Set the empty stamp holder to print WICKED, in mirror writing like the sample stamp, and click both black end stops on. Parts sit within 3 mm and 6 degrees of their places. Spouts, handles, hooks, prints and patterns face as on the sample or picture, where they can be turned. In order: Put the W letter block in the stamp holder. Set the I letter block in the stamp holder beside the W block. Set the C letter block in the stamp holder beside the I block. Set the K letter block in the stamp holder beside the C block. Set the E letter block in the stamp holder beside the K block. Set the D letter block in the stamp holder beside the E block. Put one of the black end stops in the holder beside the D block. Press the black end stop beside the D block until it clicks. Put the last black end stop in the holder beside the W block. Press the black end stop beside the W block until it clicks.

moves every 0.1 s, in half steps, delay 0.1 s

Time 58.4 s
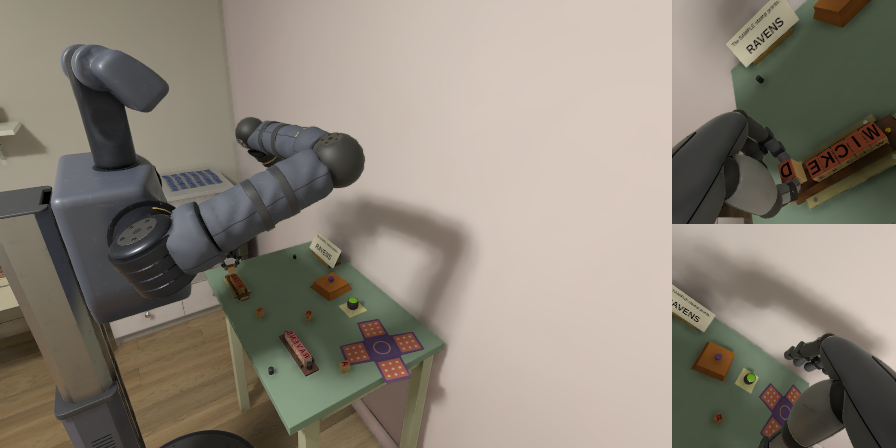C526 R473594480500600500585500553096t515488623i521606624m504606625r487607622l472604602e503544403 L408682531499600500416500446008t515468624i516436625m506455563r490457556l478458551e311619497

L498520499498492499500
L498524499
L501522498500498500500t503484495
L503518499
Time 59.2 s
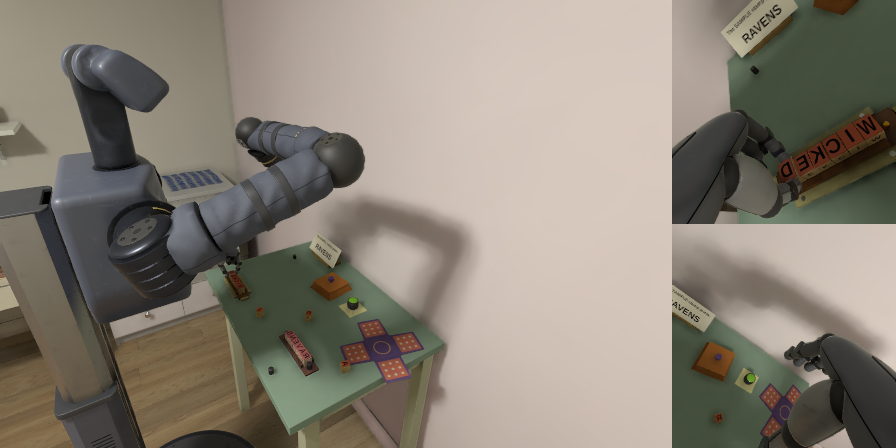C526 R473594480500600500585500553096t515488623i521606624m504606625r487607622l472604602e503544403 L408689531500600500418500443008t516468624i516436625m507455563r490457556l478458551e313624494

L501504498t500501500i500499500
Lt500502500i501498500
L500500500t500503500i501497500
L500500500t500503500i500497500
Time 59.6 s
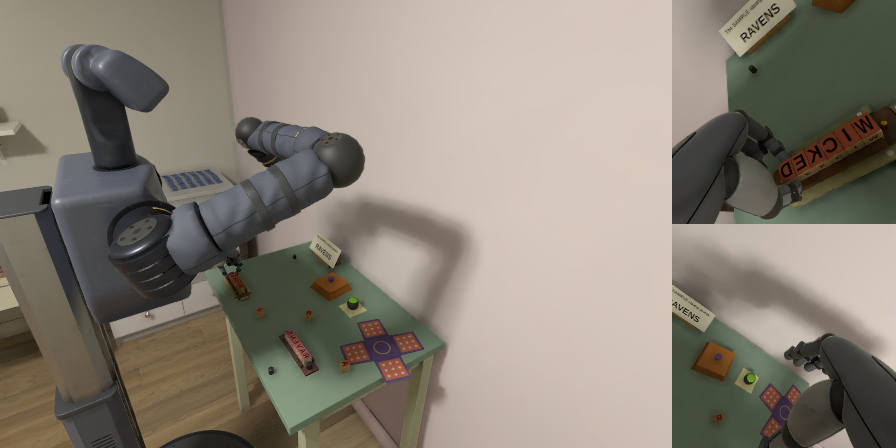C526 R473594480500600500585500553096t515488623i521606624m504606625r487607622l472604602e503544403 L408690531500600500418500443011t516470624i516433625m506455563r490457556l478458551e313624493

Li500498500
Lt500504500i499499500m500501505r500502504l501502502
Lm500501506l500501503
L500498500t499502501i499501501m500501511r500503510l501503508
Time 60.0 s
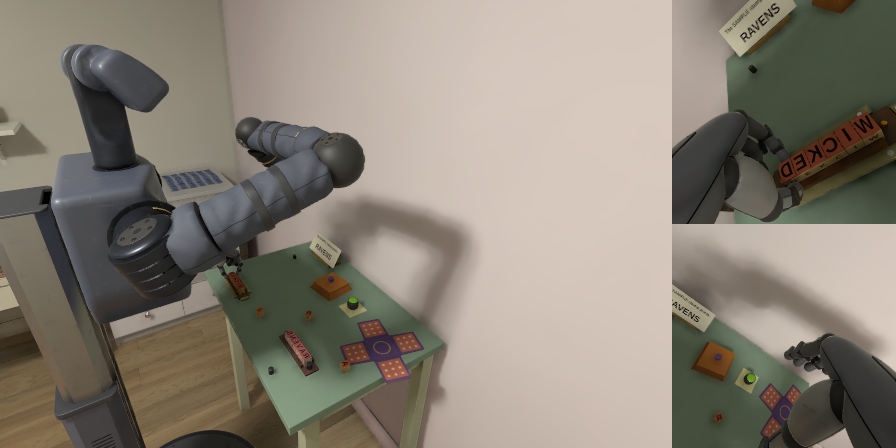C526 R473594480500600500585500553096t515488623i521606624m504606625r487607622l472604602e503544403 L408690531500600500418500443016t516474624i516431625m507456567r490459559l478459553e313624493

L500488500t500495500i500502500m500500507r500501507
L502478501t500499500i500501500m500500505
L510476508501500498500r500500502
L523478520499500497500l500500501
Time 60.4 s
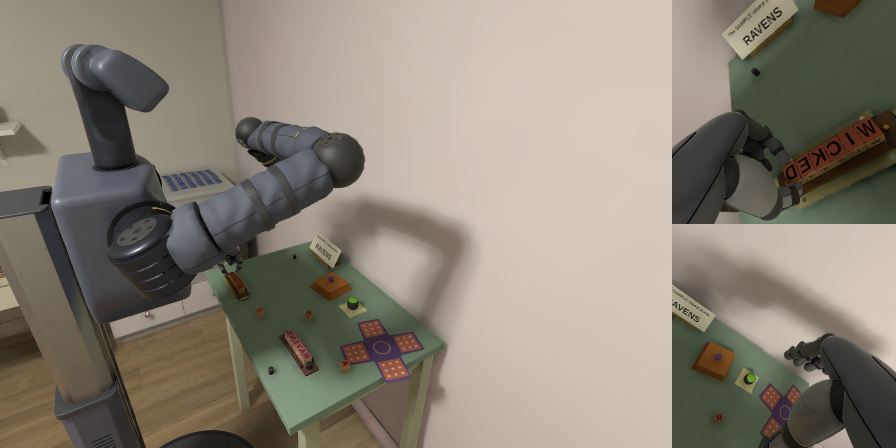C526 R473594480500600500585500553096t515488623i521606624m504606625r487607622l472604602e503544403 L409687531500600500418500443014t515473624i516432625m507457574r490460566l479461559e313623495

L544484538497500497500
L565490553496502499500
L581496567495502496500
L593498577495502496500
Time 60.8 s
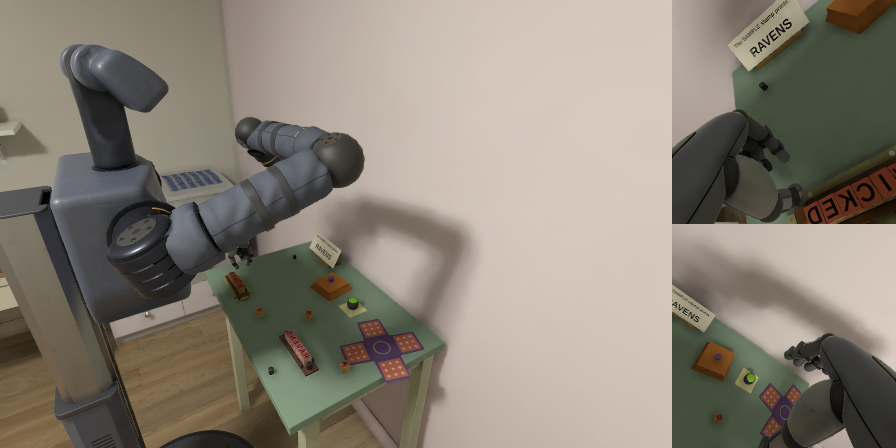C526 R473594480500600500585500553096t515488623i521606624m504606625r487607622l472604602e503544403 L422684542502600497417500444015t515474624i516432625m507457574r490460566l479461560e324627507

L596498580493502496500
L598498581493502496500
L598498579496502494500
L597498576496502494500
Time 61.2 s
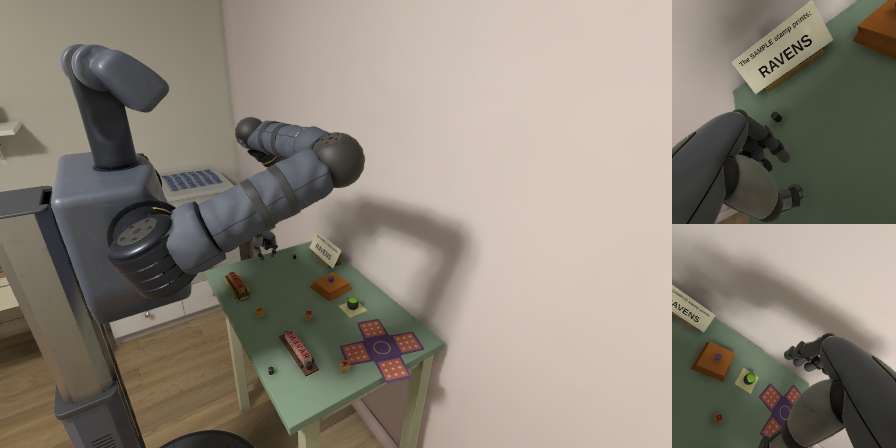C526 R473594480500600500585500553096t515488623i521606624m504606625r487607622l472604602e503544403 L443684558504600492416499445015t515474624i516432625m507457574r490460566l479461560e346631520

L585502568496502494500
L572504557497502495500
L554506541499502497500
L535508526499500497500
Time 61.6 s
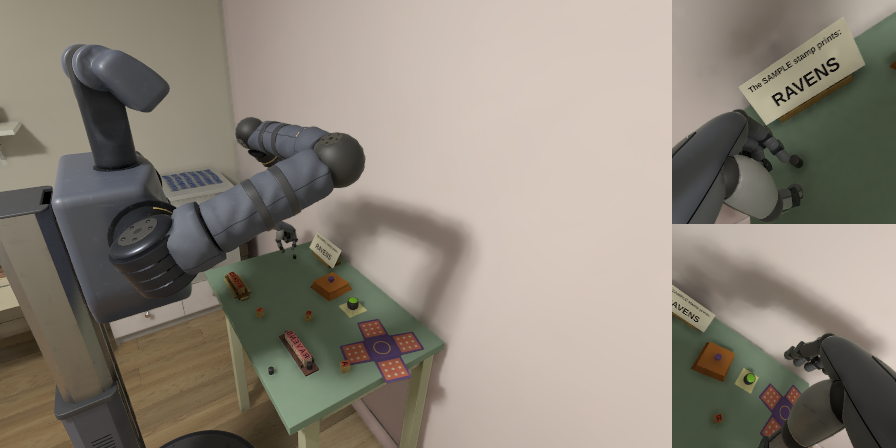C526 R473594480500600500585500553096t515488623i521606624m504606625r487607622l472604602e503544403 L459685570507599489415500447015t515474624i516432625m507457574r490460566l479461560e365632525

L518506514
L508504507
L503502503
L502502501500500500500
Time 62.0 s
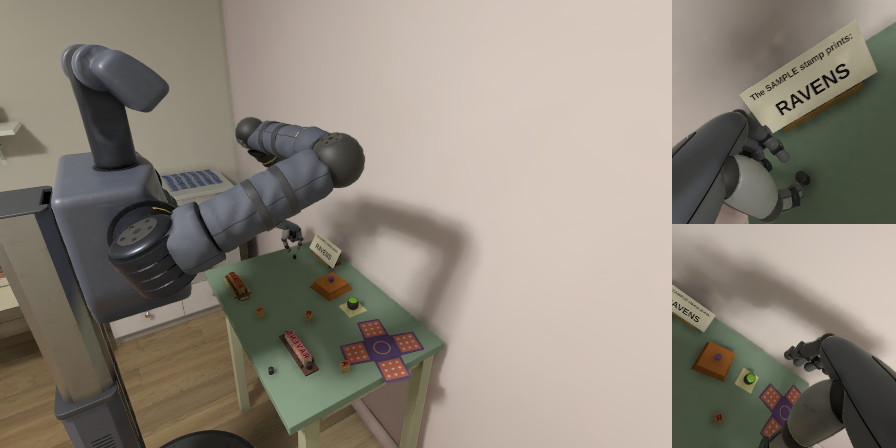C526 R473594480500600500585500553096t515488623i521606624m504606625r487607622l472604602e503544403 L462686573507599488416500446015t515474624i516432625m507457574r490460566l479461560e369632525

hold
hold
L499512497
L499524497
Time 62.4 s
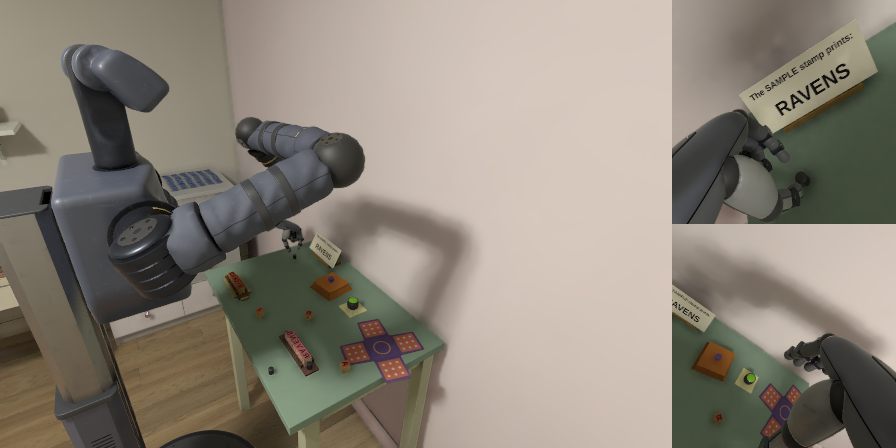C526 R473594480500600500585500553096t515488623i521606624m504606625r487607622l472604602e503544403 L462687573507599488416500446015t515474624i516432625m507457574r490460566l479461560e370632525

L501530496
L503526497t500497500i500503500
L503520497t500496500i500504500
L501514498
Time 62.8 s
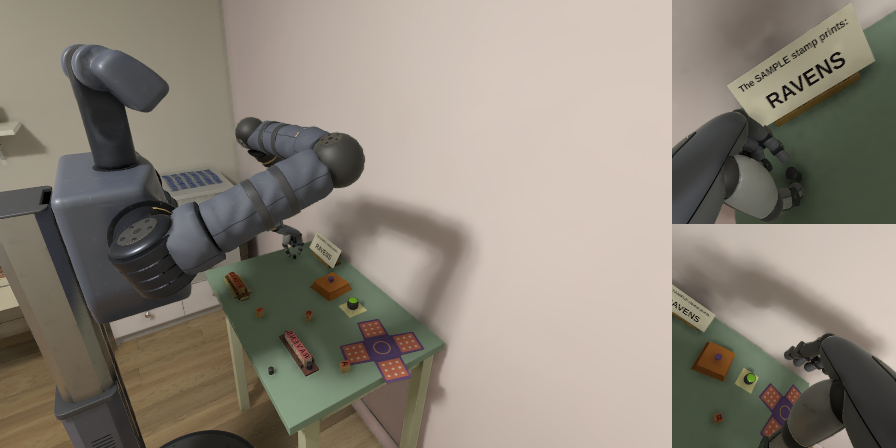C526 R473594480500600500585500553096t515488623i521606624m504606625r487607622l472604602e503544403 L462693572507599488415500447012t516472624i516434625m507457574r490460566l479461560e371634523

Lt500497500i500504500
Lt500497500i500504500
Li500504500
Lt499497500i500504500
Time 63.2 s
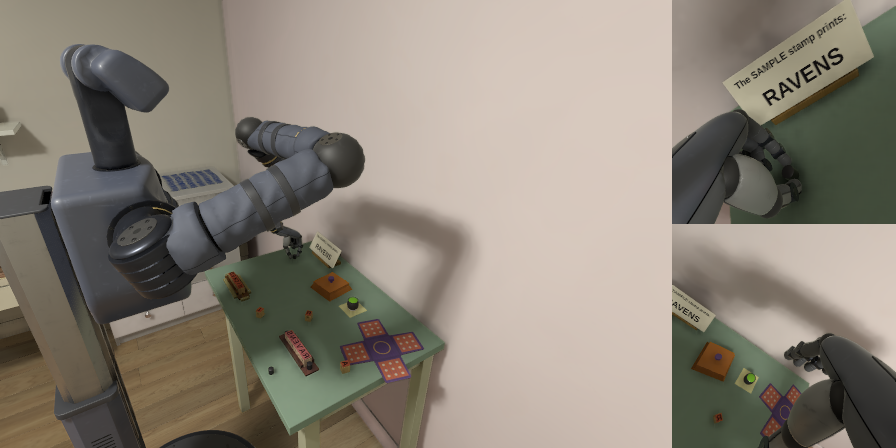C526 R473594480500600500585500553096t515488623i521606624m504606625r487607622l472604602e503544403 L462694572507599488416500447006t516468624i516439625m507457574r490460566l479461560e372634523

Lt499497500i500504500
L500500500t499496500i500505500
Lt501496499i501505499r500500499l500500499
Lt502490497i502510496m500500497r500500497l500500498
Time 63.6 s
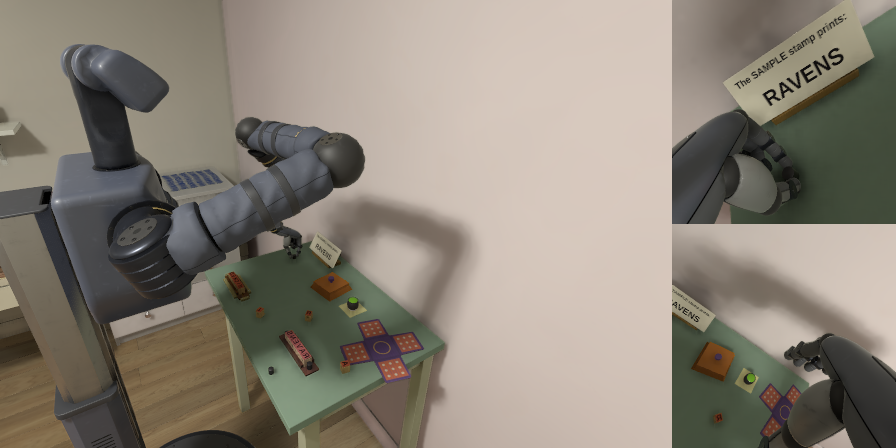C526 R473594480500600500585500553096t515488623i521606624m504606625r487607622l472604602e503544403 L462693572508599488416500446004t515467625i516441626m507457574r490460566l479461560e372634523

Lt502485495i503514494l501500497
Lm500500497r500500497
L500500500t502484495i502515495m500500497r500500497l501499497
Lm500500497r500500497
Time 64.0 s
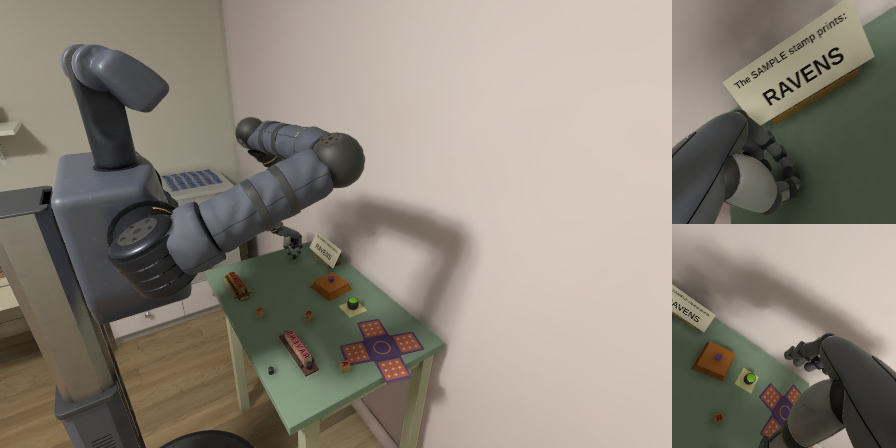C526 R473594480500600500585500553096t515488623i521606624m504606625r487607622l472604602e503544403 L462694572507599488416500446002t515466624i516442625m507456570r490460562l479461556e372634523

Lm500500497r500500497l500500498
L500496500m500500497r500500497l500500498
L500480500
L498462499500502500500m500500497r500499497l500499498
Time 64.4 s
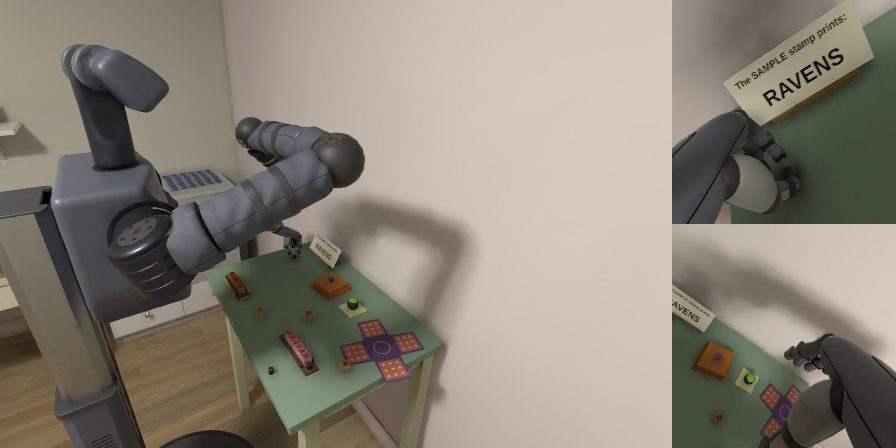C526 R473594480500600500585500553096t515488623i521606624m504606625r487607622l472604602e503544403 L462691572507599488415500447002t515466624i516442625m507456567r490460559l479460553e371634523

L488456492
L475462481m500500497l500499498
L451474469
L432482457m500499498r499499499l500499499
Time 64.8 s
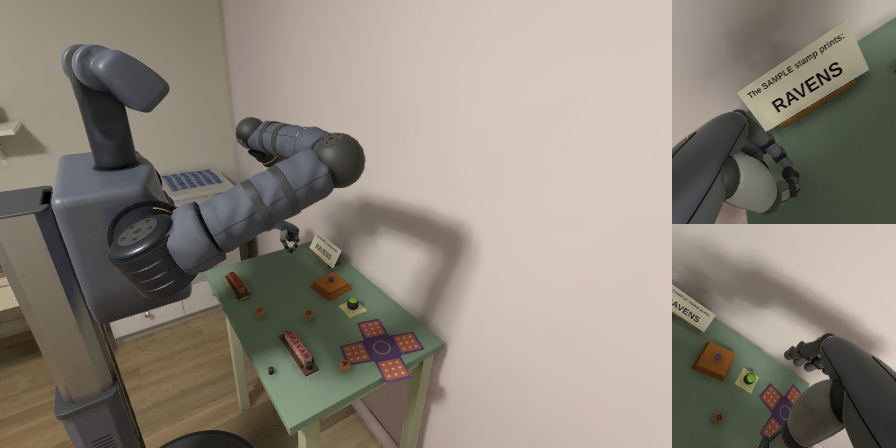C526 R473594480500600500585500553096t515488623i521606624m504606625r487607622l472604602e503544403 L457684568507599489415500447002t515466624i516442625m507456564r491459557l479459552e362632524

L414492442
L402498434
L397500430t503484495r500498499l500499500e386472462
L397500430
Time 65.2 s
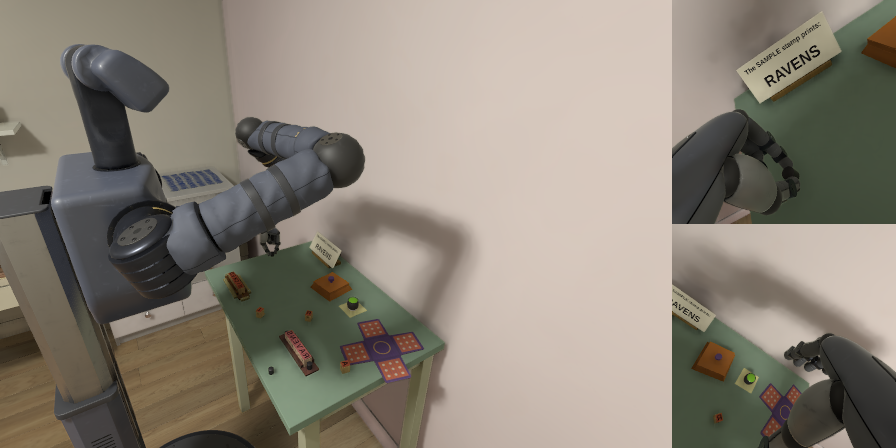C526 R473594480500600500585500553096t515488623i521606624m504606625r487607622l472604602e503544403 L436683556508599489415500447003t515466624i516442625m507455563r490458556l478459551e338627519

L397502430
L400502433
L410502441
L424504450
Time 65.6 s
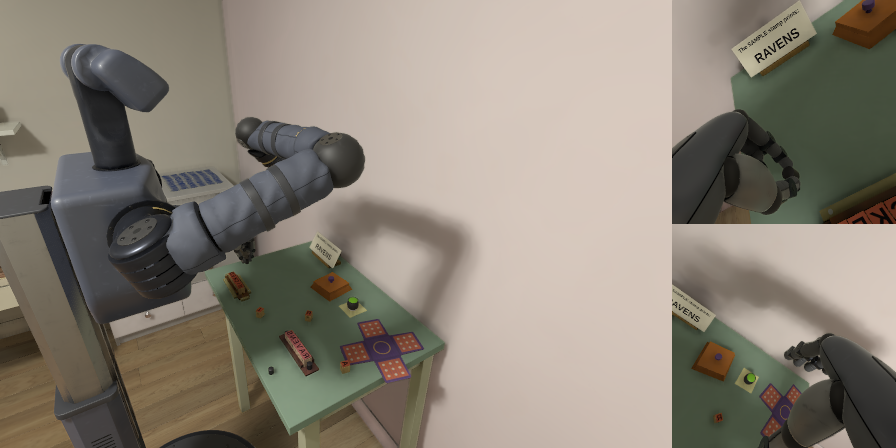C526 R473594480500600500585500553096t515488623i521606624m504606625r487607622l472604602e503544403 L415683542508599489415501447002t515466624i516442625m507455563r490457556l478458551e317618508

L445504463
L462506475
L479508487
L489512494
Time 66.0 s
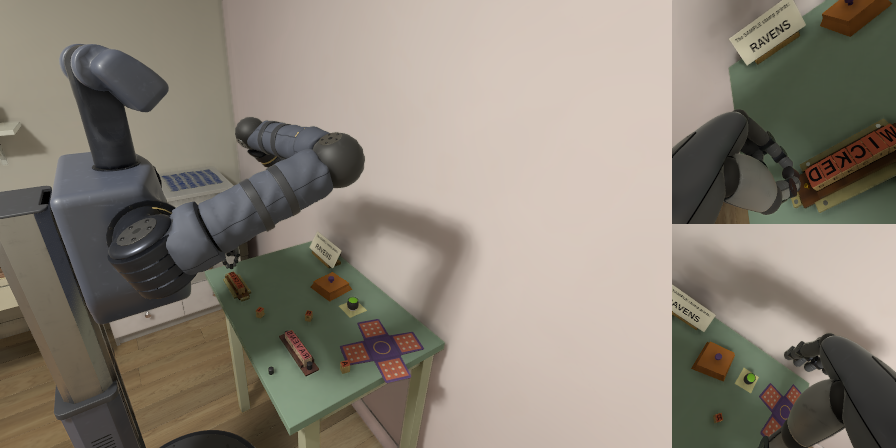C526 R473594480500600500585500553096t515488623i521606624m504606625r487607622l472604602e503544403 L406684536508599488415500447002t515466624i516442625m507455563r490457556l478458551e310614501

L496512499
L498510499
hold
hold
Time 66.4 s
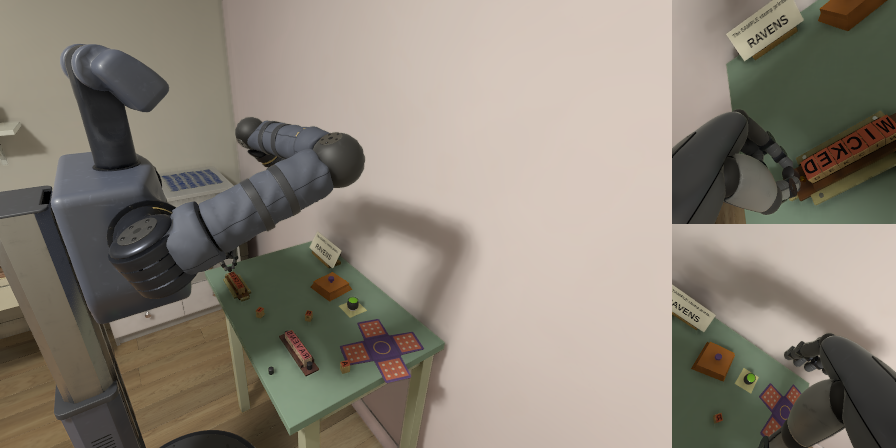C526 R473594480500600500585500553096t515488623i521606624m504606625r487607622l472604602e503544403 L405686536507599488415500447002t515466624i516442625m507455563r490457556l478458551e310615501

hold
L503506499
L503514497
L503516497
L501512496
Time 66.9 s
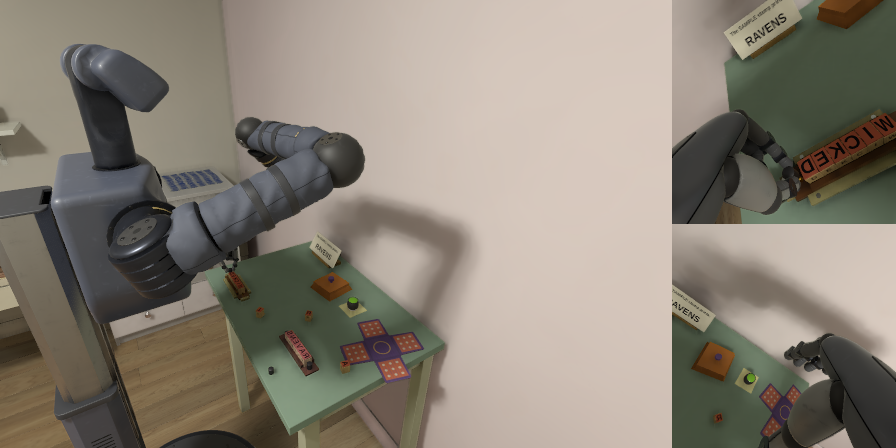C526 R473594480500600500585500553096t515488623i521606624m504606625r487607622l472604602e503544403 L406688535507599488415500447002t515466624i516442625m507455563r490457556l478458551e311616501

L501510496500498500500
L501508498
L500506500
L500506500
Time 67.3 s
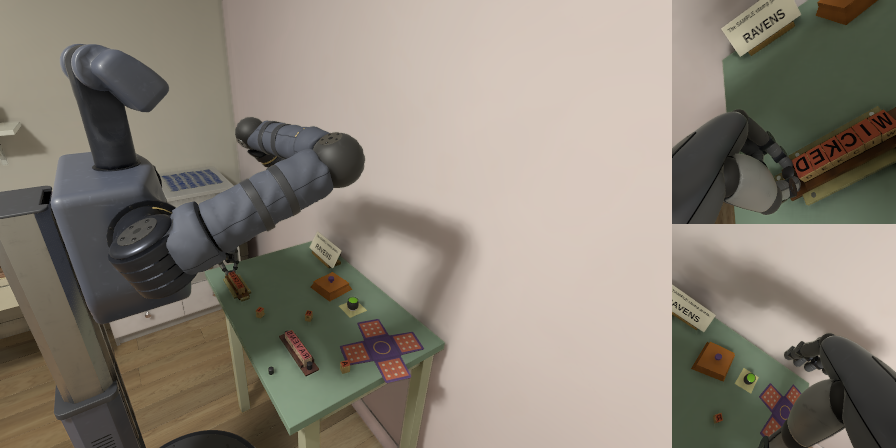C526 R473594480500600500585500553096t515488623i521606624m504606625r487607622l472604602e503544403 L406690535507599488415500447002t515466624i516442625m507455563r490457556l478458551e311618500

L500508500
L500508500
hold
hold
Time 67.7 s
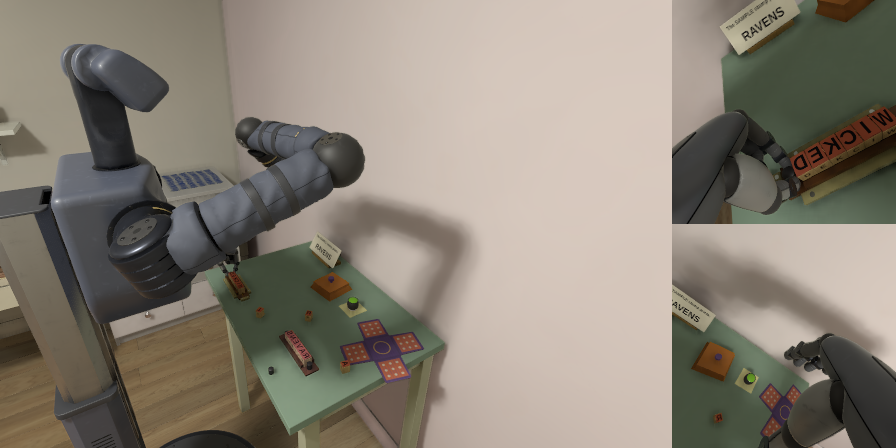C526 R473594480500600500585500553096t515488623i521606624m504606625r487607622l472604602e503544403 L406692535508599488415500447002t515466624i516442625m507455563r490457556l478458551e312618499

hold
L500502500t502492498i501508498
L500504500t500501500i500501500
Lt500502500i500499500
Lt500503500i500497500
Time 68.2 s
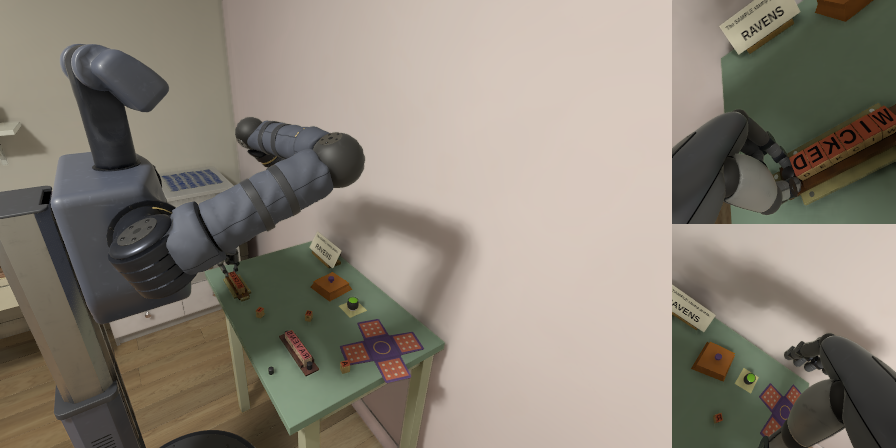C526 R473594480500600500585500553096t515488623i521606624m504606625r487607622l472604602e503544403 L406692535508599488415500447005t515468625i516441626m507455563r490457556l478458551e312618499

Lt500503500i500496500
L500500500t500507500i499491500m500500502r500501502l500501501
L500492500t500506500m500503504r500503503l501502505
L500486500502502501500t500504500m500500505r500501505l500501503
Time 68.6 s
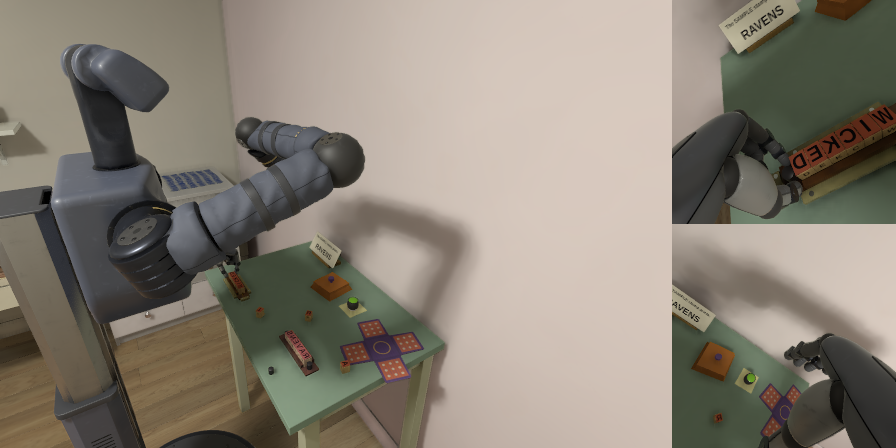C526 R473594480500600500585500553096t515488623i521606624m504606625r487607622l472604602e503544403 L406692535507599488415500447014t515473624i515433626m507456565r490458557l478459552e312618499

L503480499509502505500i500499500m500500504r500501503l501502505
L506476500516500509500m500500503r500499505l500501504
L513482506512498508500m499499504r500501505
L519492513r500501505
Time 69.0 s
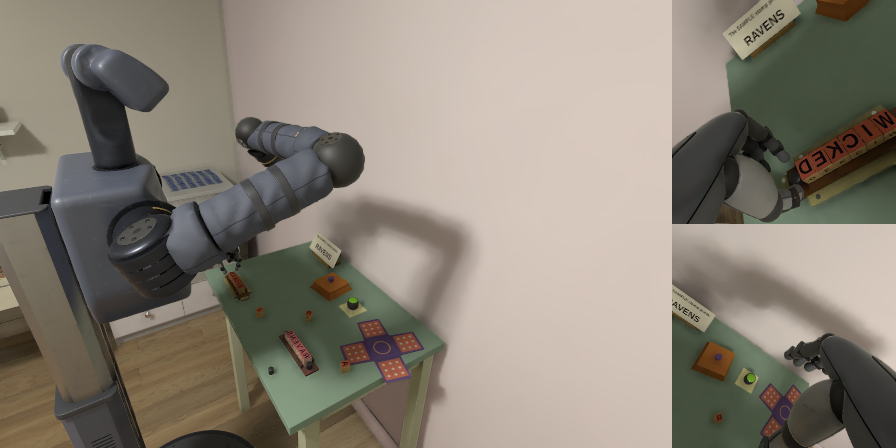C526 R473594480500600500585500553096t515488623i521606624m504606625r487607622l472604602e503544403 L407688536503600496415500447016t515475624i515432626m507457570r490459563l478461558e312621497

L522500516m499499503l501500501
L518504514m500500502l501500501
L510506508
L502508501m500500502
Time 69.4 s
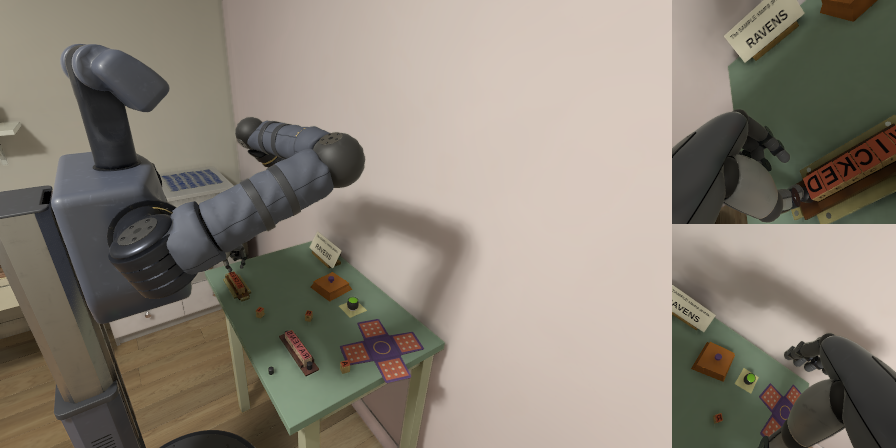C526 R473594480500600500585500553096t515488623i521606624m504606625r487607622l472604602e503544403 L411688539502600496415500447016t515475624i515432626m506456572r490460566l479461559e316623500

L499512497
L496518499m500500501
L496524501
L494532500
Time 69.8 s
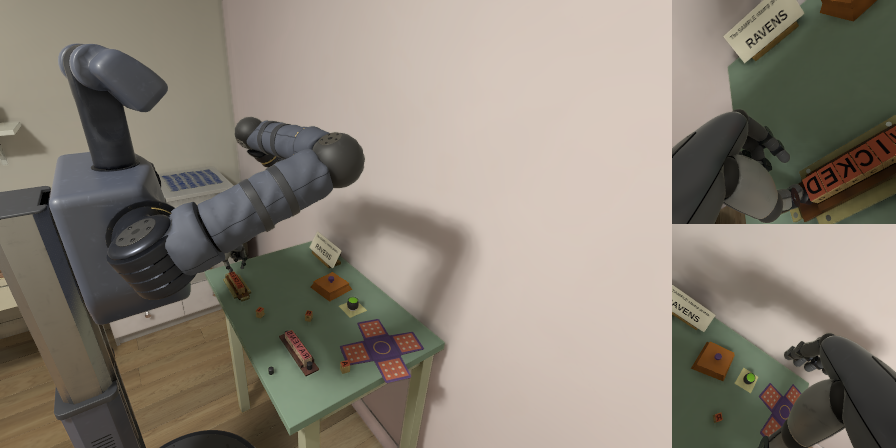C526 R473594479500600500585500553096t515488623i521606624m504606625r487607622l472604602e503544403 L411689539503600497415501447015t515474624i515432626m506456574r490460566l479461559e316623500

L493538502
L491544501t500501501
hold
L492544499
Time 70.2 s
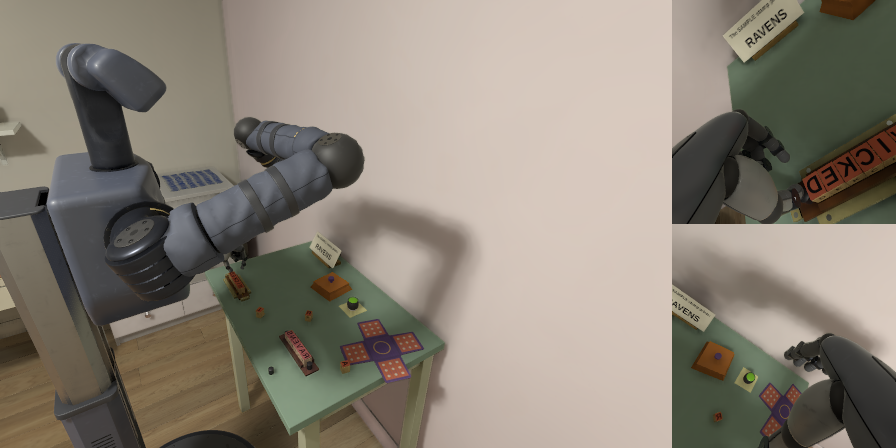C526 R473594478500600501585500553096t515488623i521606624m504606625r487607622l472604602e503544403 L411689539502600496415500447015t516474623i515432626m506456574r490460566l479461559e316623501

L491544501500500500500
Lt499502502
L492542499t499501501
L492528499
